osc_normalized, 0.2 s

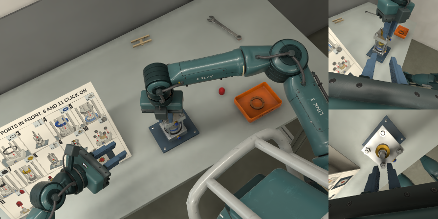R 465 14 169, 1 1 -100, -53 -85 -1, 18. L 418 180 228, 31 -83 -47, -94 -35 -1, 30. Base. Camera 43 138 1019, 46 -14 -88, -47 -88 -11

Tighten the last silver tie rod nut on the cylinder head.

[0.000, 0.000, 0.000, -0.004, -0.003, 0.661, 0.67, 0.000, 0.000, 0.000, 0.000, 0.000, 0.000, 0.45, 0.000, 0.000, 0.000]
